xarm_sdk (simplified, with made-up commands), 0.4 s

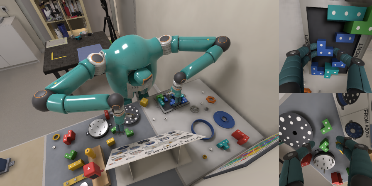R 356 -214 112, 1 0 -100, 88 -48 1, 56, tips 0 -37 146, 12 36 147, -12 36 147. L 286 195 31, 0 1 -100, -100 -1 0, 39, tips 0 28 145, 12 -28 146, -12 -28 146. Base. Camera 697 -246 787, -59 25 -76, 41 91 -2
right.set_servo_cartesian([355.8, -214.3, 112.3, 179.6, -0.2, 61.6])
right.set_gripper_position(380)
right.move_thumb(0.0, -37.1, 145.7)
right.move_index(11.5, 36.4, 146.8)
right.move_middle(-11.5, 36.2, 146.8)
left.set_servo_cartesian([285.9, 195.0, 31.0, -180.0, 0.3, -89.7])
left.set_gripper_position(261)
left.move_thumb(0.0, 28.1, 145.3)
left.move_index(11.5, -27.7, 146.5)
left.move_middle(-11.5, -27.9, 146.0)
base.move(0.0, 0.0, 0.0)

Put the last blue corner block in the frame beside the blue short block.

right.set_servo_cartesian([353.8, -210.6, 112.8, 179.6, -0.2, 61.6])
right.set_gripper_position(384)
right.move_thumb(0.0, -38.2, 145.7)
right.move_index(11.5, 36.1, 146.9)
right.move_middle(-11.5, 37.1, 146.9)
left.set_servo_cartesian([286.0, 195.0, 28.6, -180.1, 0.5, -89.7])
left.set_gripper_position(162)
left.move_thumb(0.0, 19.7, 142.9)
left.move_index(11.5, -21.2, 145.0)
left.move_middle(-11.5, -22.0, 144.7)
base.move(-0.3, -0.1, 0.0)
